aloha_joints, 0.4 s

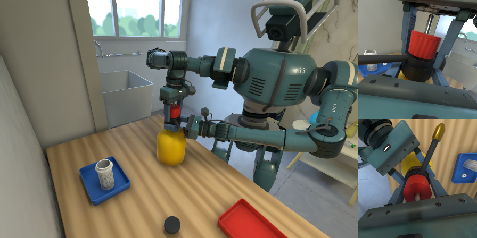R joints 63 89 -50 132 -82 100 -27, 303 -351 216, 0 -1 -100, 94 -33 1, 59. L joints 71 -15 -108 82 -57 -22 -49, 304 -362 185, 9 -100 0, -100 -9 0, 66. Torso joints 433. Base. Camera 851 -161 534, -83 -25 -50, -33 94 7
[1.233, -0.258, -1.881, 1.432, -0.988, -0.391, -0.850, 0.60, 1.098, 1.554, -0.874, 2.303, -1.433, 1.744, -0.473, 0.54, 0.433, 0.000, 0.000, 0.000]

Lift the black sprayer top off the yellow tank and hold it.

[1.232, -0.257, -1.880, 1.431, -0.991, -0.388, -0.847, 0.52, 1.110, 1.548, -0.861, 2.298, -1.419, 1.764, -0.470, 0.67, 0.433, 0.000, 0.000, 0.000]
